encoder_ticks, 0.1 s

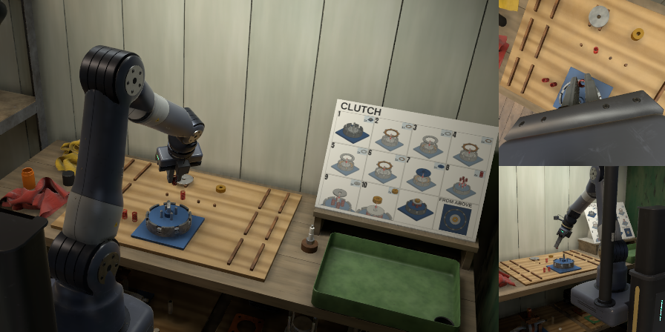R joints 8 24 100 30 42 -69, 517 8 140, 35 29 -89, 65 -76 1, 13. Torso joints 448. Base. Camera -720 -532 938, 84 23 -49, 29 -95 6
2144,2317,3180,2388,2529,1263,13,448,0,0,2048

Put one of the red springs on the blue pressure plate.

2151,2276,3246,2403,2530,1206,11,448,0,0,2048
